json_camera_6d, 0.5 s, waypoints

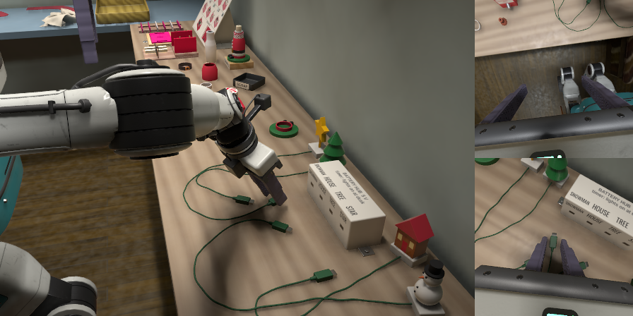R 75 74 925, 40 59 70, 61 40 -68, 31. L -293 -224 897, 0 86 51, 26 50 -83, 128. Base. Camera 568, 0 -86 -51
{"right": {"position": [0.075, 0.074, 0.925], "rotation": [0.685, -0.702, 0.195, 0.609, 0.405, -0.683], "gripper": 0.031}, "left": {"position": [-0.293, -0.224, 0.897], "rotation": [0.965, -0.137, 0.222, 0.261, 0.495, -0.829], "gripper": 0.128}, "base": [0.000, 0.000, 0.000]}

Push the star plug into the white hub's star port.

{"right": {"position": [0.077, 0.081, 0.932], "rotation": [0.685, -0.703, 0.193, 0.608, 0.405, -0.683], "gripper": 0.000}, "left": {"position": [-0.293, -0.224, 0.897], "rotation": [0.965, -0.137, 0.222, 0.260, 0.495, -0.829], "gripper": 0.128}, "base": [0.000, 0.000, 0.000]}
